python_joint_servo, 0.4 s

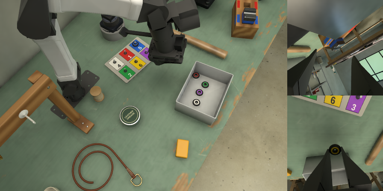R joints 43 4 104 59 88 24, 268 -77 101, 14 17 -98, -32 94 12, 25. L joints 8 -49 142 37 92 -46, 299 305 144, 76 -7 -65, 54 63 56, 75. Camera 501 -428 701, -30 33 -90, 82 57 -6
right.servo_j([0.743, 0.073, 1.820, 1.029, 1.540, 0.425])
right.gripper.move(0.025)
left.servo_j([0.137, -0.847, 2.480, 0.643, 1.608, -0.803])
left.gripper.move(0.075)

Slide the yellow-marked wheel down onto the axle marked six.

right.servo_j([0.942, 0.064, 1.966, 1.028, 1.558, 0.536])
right.gripper.move(0.022)
